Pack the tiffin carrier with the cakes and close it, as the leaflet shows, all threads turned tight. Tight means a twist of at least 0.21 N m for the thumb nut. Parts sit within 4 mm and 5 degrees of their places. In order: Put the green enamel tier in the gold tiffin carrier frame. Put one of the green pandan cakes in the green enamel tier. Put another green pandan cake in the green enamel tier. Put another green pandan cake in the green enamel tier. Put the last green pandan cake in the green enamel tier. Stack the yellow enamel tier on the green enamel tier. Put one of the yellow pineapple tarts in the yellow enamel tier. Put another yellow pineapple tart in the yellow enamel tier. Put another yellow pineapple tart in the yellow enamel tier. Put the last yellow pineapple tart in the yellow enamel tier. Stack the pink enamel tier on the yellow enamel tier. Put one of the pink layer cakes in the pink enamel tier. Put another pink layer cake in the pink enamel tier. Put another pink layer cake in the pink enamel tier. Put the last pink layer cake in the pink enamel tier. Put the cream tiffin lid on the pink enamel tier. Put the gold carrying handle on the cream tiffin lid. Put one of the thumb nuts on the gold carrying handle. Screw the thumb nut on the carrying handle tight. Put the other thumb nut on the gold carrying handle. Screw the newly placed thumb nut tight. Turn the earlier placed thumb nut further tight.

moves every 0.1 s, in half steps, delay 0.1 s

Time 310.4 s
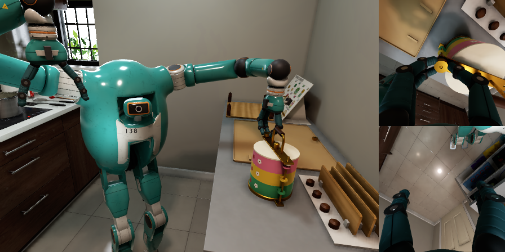C519 R411536405500600501582500557126t500425646i512574647m488574647e343510407 L577578457500600500536500407018t500519645i512484646m488483646e563528530

Lt500482493i500511496m500510497
L498498503500498500500t500491497i500506498m500505498
L498498503500494500500t500499500i500501500m500501500
L498498503500484500500t500501500i500499500m500499500
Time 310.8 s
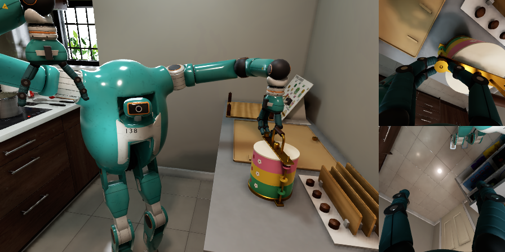C519 R411536405500600501582500557126t500425646i512574647m488574647e343510407 L577578457500600499536499407019t500519645i512484646m488483646e563528530

L498500503500472500500t500502500i500497500m500497500
L499500502502450501500t500503499i500496500m500496500e498488499
L502500501502420501500i500496500
L502500501500400500500
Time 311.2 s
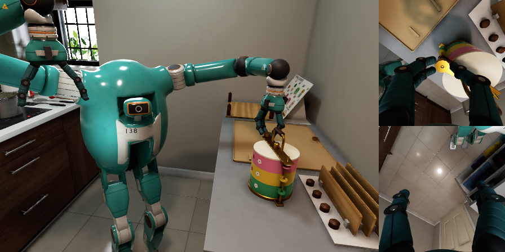C519 R411537405500600501582500557126t500425646i512574647m488574647e343510406 L577578457500600500562500422026t500523645i512481646m488480646e563527530

L499500502500394500500i500498500m500498500
L500500500502392501500i500498500
L500500500502392501500m500498500
L500500500500394500500
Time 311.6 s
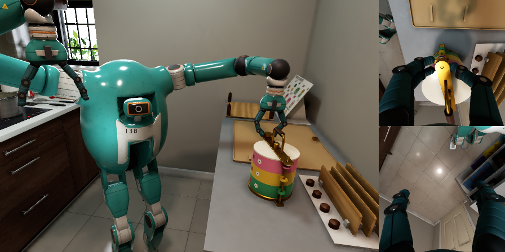C519 R410536405500600501582500557126t500425646i512574647m488574647e343510406 L577578458500600500600500490029t500524645i512478646m488478646e563526530

L500498500500394500500i500499501
L500498500500394500500
L500500500500394500500
L500500500500416500500
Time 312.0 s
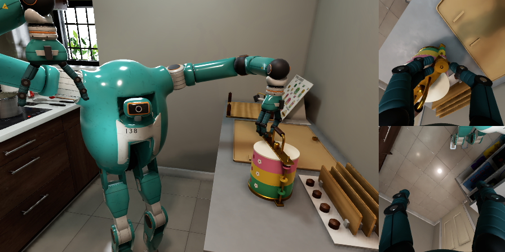C519 R411536405500600501582500557126t500425646i512574647m488574647e343510406 L577578458500600499576500565030t500524645i512477647m488477646e563525531

L500500500500460500500
hold
hold
Lt500497501i500505500m500503501
Lt500496501i500506500m500504501
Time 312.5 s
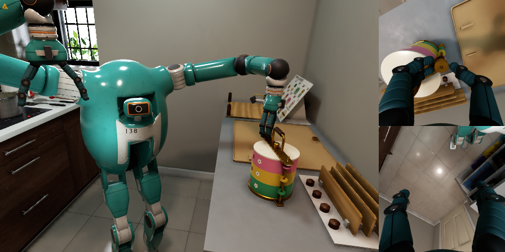C519 R411536405500600501582500557126t500425646i512574647m488574647e343510406 L577578458500600499555500584030t500524645i512477647m488477646e563525531

Lt500496500
Lt500499499i500502499m500501499
Lt500492497i500506498m500506498
Lt500486495i500511496m500510496
L500500500500504500500t500482493i500514495m500513496
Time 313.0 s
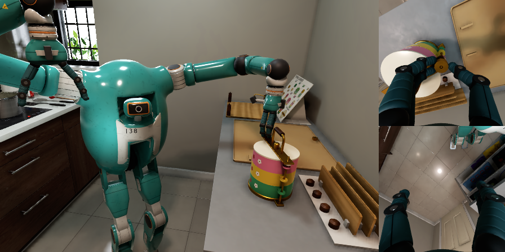C519 R411536405500600501582500557126t500425646i512574647m488574647e343510406 L577578458500600499555500583022t500521645i512482646m488481646e563525531

L500498500500536500500t500483493i500514495m500512496e498494499
L500498500500568500500
L501498498500582500500t500485494i500512496
L498498499500586500500i500511496m500510496
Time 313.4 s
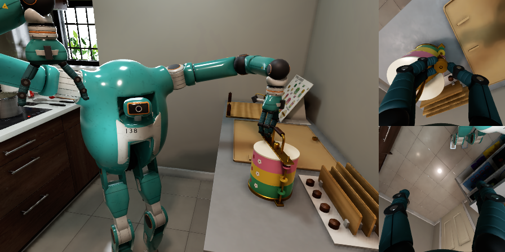C519 R411536405500600501582500557126t500425646i512574647m488574647e343510407 L577578458500600500575500566017t500518645i512484646m488483646e563525531

L498498499500586500500t500486495m500510497
L498498499500580500500i500510496m500509497
L498498499500550500500t500485494i500511496m500510496
L497498501500518500500t500486494i500510496
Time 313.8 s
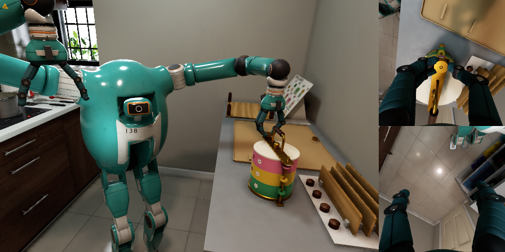C519 R411536405500600501582500557126t500425646i512574647m488574647e343510407 L577578458500600500600500510017t500518645i512484646m488483646e563526530

hold
Lt500486495m500509497
Lt500490496i500507498m500506498
Lt500496499i500502499m500502499
Lt500501500i500499500m500499500
Lt500502500i500498500m500498500
L498500499t500503500i500497500m500497500
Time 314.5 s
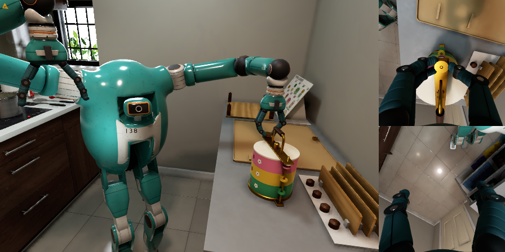C519 R411536405500600501582500557126t500425646i512574647m488574647e343510407 L577578458500600500600500502020t500520645i512484646m488483646e563526530

Lt500503500i500495500m500496500
Lt500504499i500494500m500495500
Lt500503500m500496501
Li500496500
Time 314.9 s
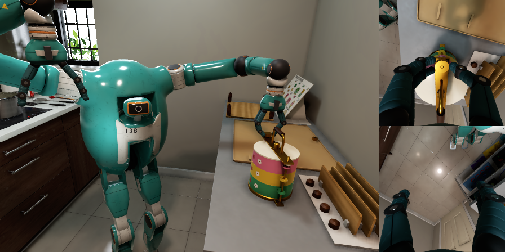C519 R410536405500600501582500557126t500425646i512574647m488574647e343510407 L577578457500600500600500502028t500524645i512479646m488479646e563526530

hold
L500496500m500499500
L502474501
L503452507500496500500
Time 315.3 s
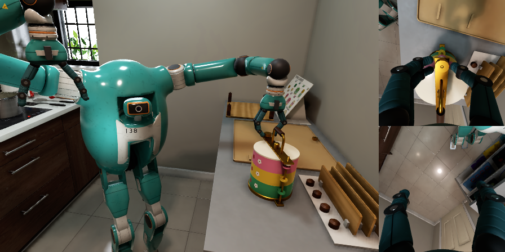C519 R411537405500600501582500557126t500425646i512574647m488574647e343510407 L577577458500600500600500502033t500526645i512476646m488476647e563526530

L513456533500482500500
L525476562500470500500
L532502582500466500500
L534522591500466500500
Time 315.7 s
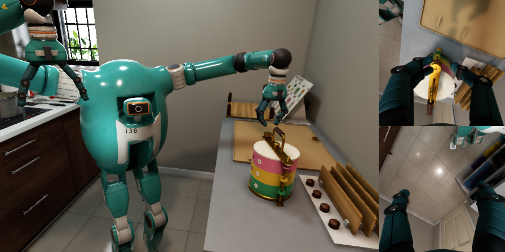C519 R410536405500600501582499557126t500425646i512574647m488574647e343510407 L581570467500600500599500517033t500526645i512476646m488476646e562523536

L536532592500464500500
L536532592500464500500
L534530591500466500500
L534530591500466500500
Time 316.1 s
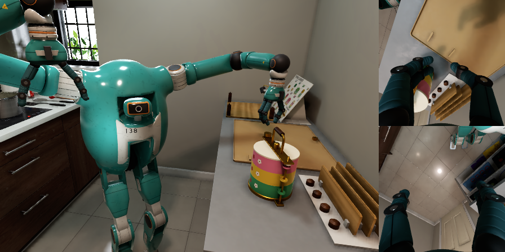C519 R411537405500600501582499557126t500425646i512574647m488574647e343510407 L589576487500600499590500543033t500526645i512476646m488476646e560523554

L537532590502466501500
L536532592502464501500
L536532592500464500500
L536530592500466500500
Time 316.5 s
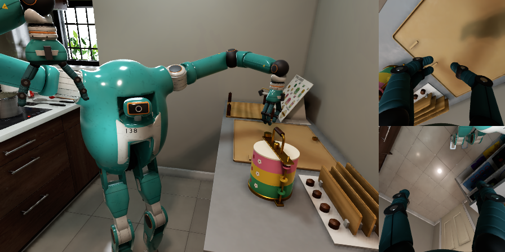C519 R411536405500600501582499557126t500425646i512574647m488574647e343510407 L597583507500600500576500565033t500526645i512476646m488476646e555521567

L537532593500466500500
L536532592500466500500
L536532592500464500500
L536530592501464498500
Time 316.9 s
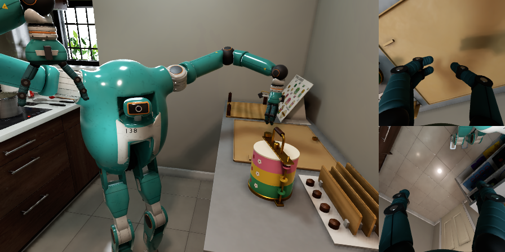C519 R411536405500600501582500557126t500425646i512574647m488574647e343510407 L605590528500600500556501583033t500526645i512476646m488476646e550519575

L536530592501466498500
L536530592500466500500
L536532592500464500500
L536532592503466499500
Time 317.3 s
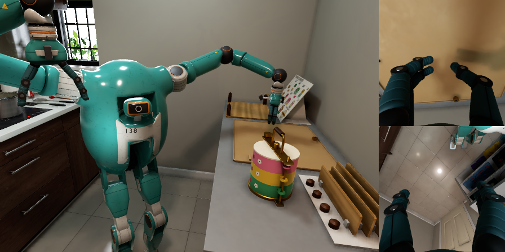C519 R410536405500600501582499557126t500425646i512574647m488574647e343510407 L613597548500600499532501595033t500526645i512476646m488476646e548518578

L536530592503466499500
L534530591500466500500
L534532591500466500500
L534530586501466498500
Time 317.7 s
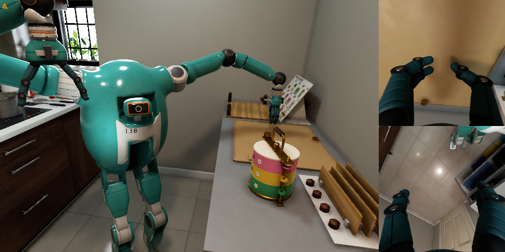C519 R410536405500600501582499557126t500425646i512574647m488574647e343510407 L621604568499600499506501600033t500526645i512476646m488476646e550521576

L529524571501472498500
L520516552503482499500e518530478
L509508527503490499500e512514484
hold
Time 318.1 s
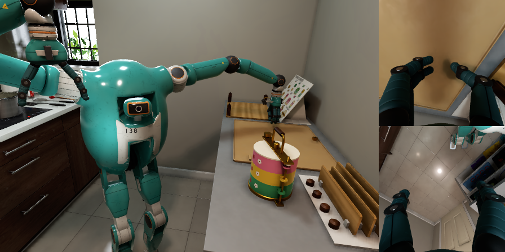C519 R411536405500600501582500557126t500425646i512574647m488574647e343510407 L626608582500600500488500599033t500526645i512476646m488476646e555529572

L500500500500500500500
hold
hold
hold
B498503497
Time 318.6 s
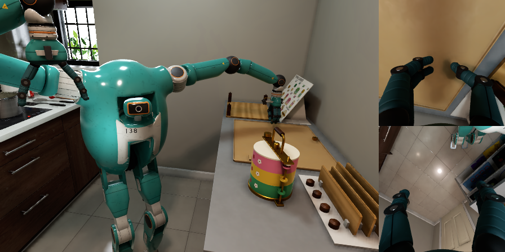C519 R411536405500600501582500557126t500425646i512574647m488574647e343510407 L626609582500600500487500599033t500526645i512476646m488476646e555530571

B494507491
B489512484
L501502505 B484517478
B481522472
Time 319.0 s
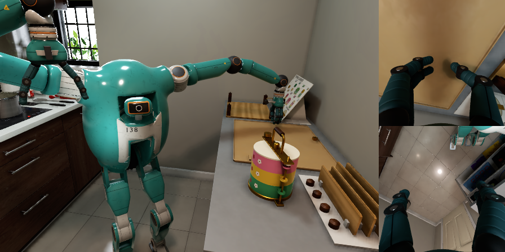C519 R408537410500600501584499554126t500425646i512574647m488574647e341510412 L630608579500600500490500600033t500526645i512476646m488476646e558530571

B478526467
B475529463
B472533459
B471535456
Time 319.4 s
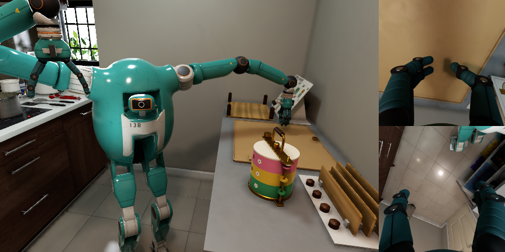C519 R402537428500600501590499544126t500425646i512574647m488574647e336510436 L641608573500600500501500600033t500526645i512476646m488476646e568530572

B470536454
B469537453
B468538452
B469537453
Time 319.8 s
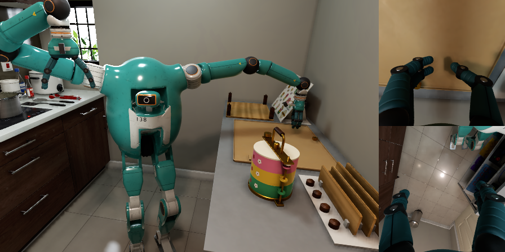C519 R398537453500600501595499531126t500425646i512574647m488574647e333510470 L654608563500600500515500599033t500526645i512476646m488476646e581530572

B470536455
B472534458
B474531460
B476527464
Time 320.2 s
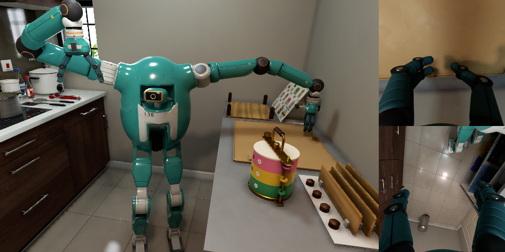C519 R397536478500600501598500518126t500425646i512574647m488574647e335510504 L666609552500600500529500596033t500526645i512476646m488476646e595530571

B479524469
L498498499 B483520475
B487515481
B491510487
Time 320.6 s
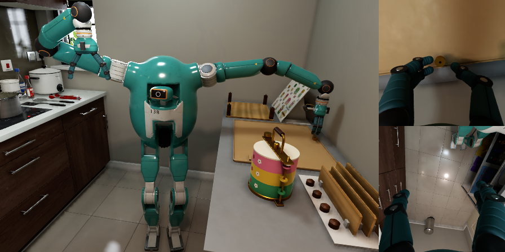C519 R398536494500600501600500509126t500425646i512574647m488574647e339510527 L673609544500600500537500593033t500526645i512476646m488476646e605530568

B496505494
hold
hold
hold
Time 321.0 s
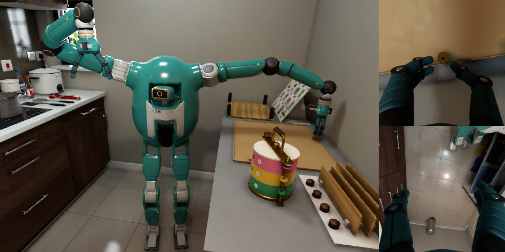C519 R398536497500600501600500507126t500425646i512574647m488574647e341510532 L674608542500600500539500592033t500526645i512476646m488476646e607530568

hold
L501504503t500501500i500499500m500498500
L500520507t500502500i500498500m500497500
L500536512
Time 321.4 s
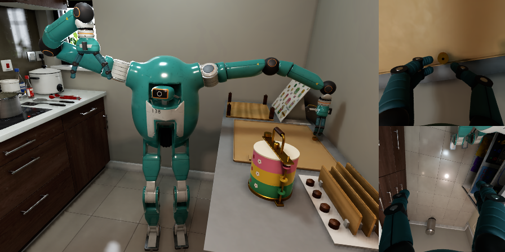C519 R398536497500600501600500508126t500425646i512574647m488574647e341510532 L674609542500600500539500592034t500526645i512475646m488475647e607530568

L499542509i500498500
L501538503
L500524500
L500508500
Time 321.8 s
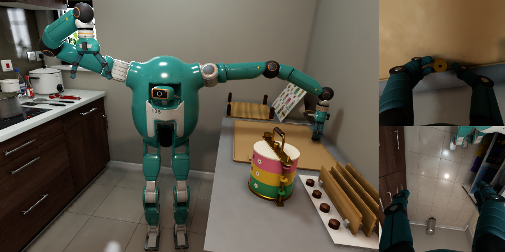C519 R398536497500600501600500508126t500425646i512574647m488574647e341510532 L674618543500600500539500592038t500528645i512473646m488473647e608534566

hold
hold
Lt500496500i500504500m500504500
Lt500495500m500505500
Lt500495500i500504500m500505500
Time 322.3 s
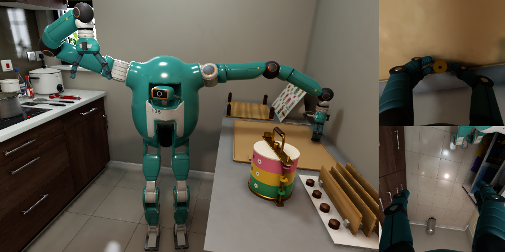C519 R398536497500600501600500507126t500425646i512574647m488574647e341510532 L674618543500600500539500592035t500526645i512474646m488474647e608534566

Lt500495500i500504500m500505500
Lt500495500i500504500m500505500
Lt500495500i500504500m500505500
Lt500495500i500504500m500505500
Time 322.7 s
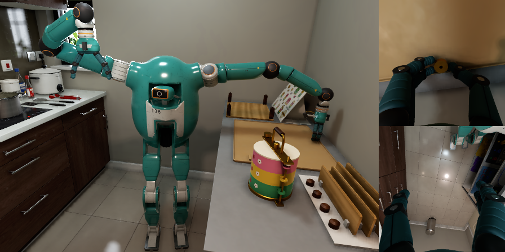C519 R398536497500600501600500507126t500425646i512574647m488574647e341510532 L674618543500600500539500592023t500520645i512479646m488480647e608534566

Lt500501500i500504500m500500499
Lt500501500i500504501
Li500504500m500500499
Li500505500
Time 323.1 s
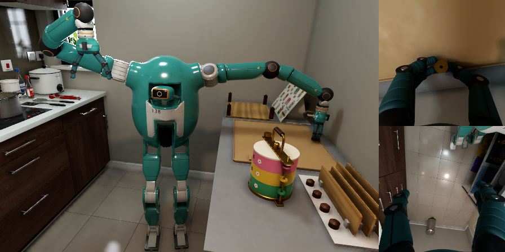C519 R398536497500600501600500507126t500425646i512574647m488574647e341510532 L674618543500600500539500592022t500520646i512483647m488480646e608534566

Lt500496499i500502499m500501500
Lt500492497i500504498m500504499
Lt500491497i500504498m500505499
L500496500i500506498
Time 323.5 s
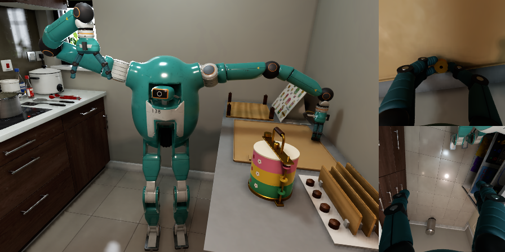C519 R398536497500600501600500507126t500425646i512574647m488574647e341510532 L674618543500600500539500592019t500519645i512484647m488481646e608534566

L498472499t500491497i500507497m500506498
L494446491t500490497i500509497m500508498
L477432472
L458434449t500490496
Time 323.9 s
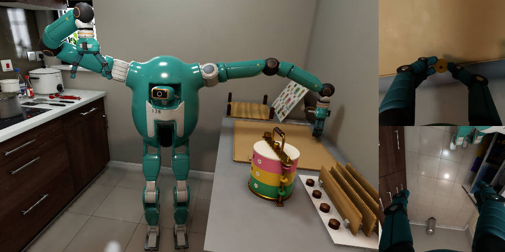C519 R398536497500600501600500507126t500425646i512574647m488574647e341510532 L673610542500600500539500592018t500518645i512484646m488481646e607531568

L444446431500498500500t500488495i500510496m500509497
L436458424t500486494i500511496m500510496
L435464421t500485494i500512496m500512496
L434466420499498502500
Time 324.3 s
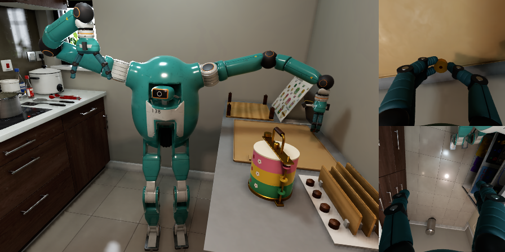C519 R398536497500600501600500507126t500425646i512574647m488574647e341510532 L660599527500600500538499593017t500517645i512485646m488482646e605522574

L434466420
L434466420
L433466422500498500500
L432466419
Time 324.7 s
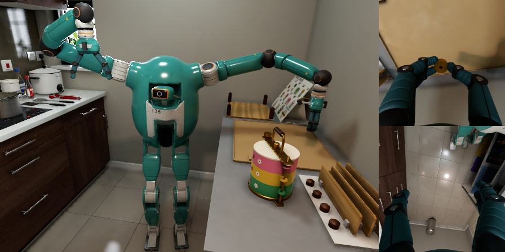C519 R398536497500600501600500507126t500425646i512574647m488574647e341510532 L646591510500600500537500593017t500517645i512485646m488482646e605521572

L434466420
L434466420499498502500
L435466421
L434466420
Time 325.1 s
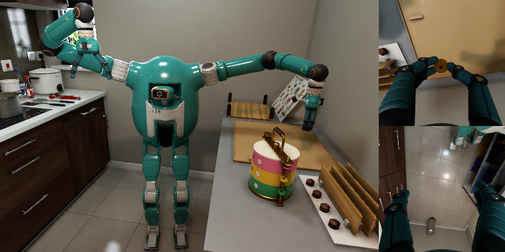C519 R398536497500600501600500508126t500425646i512574647m488574647e341510532 L631584492500600500535500594017t500517645i512485646m488482646e605522564

L434466420500498500500e487496436
L435466421e483496431
L435464421
L437468427500498500500
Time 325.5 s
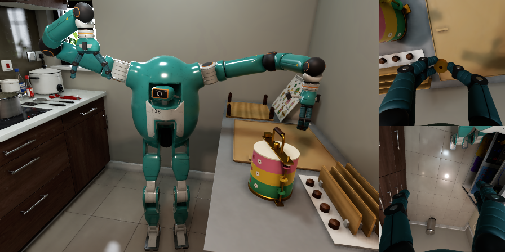C519 R398536497500600501600500508126t500425646i512574647m488574647e341510532 L616576475500600500534500594017t500517645i512485646m488482646e602522550

L448474438
L462480454
L480490476
hold
